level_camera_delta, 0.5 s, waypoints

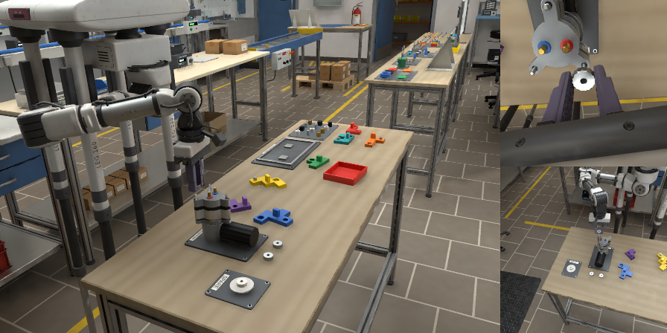R -155 457 991, -1 100 0, -32 -1 -95, 25. Base. Camera 628, -1 39 92, 100 4 0

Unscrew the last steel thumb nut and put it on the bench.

R594493501500552500495 B500500500
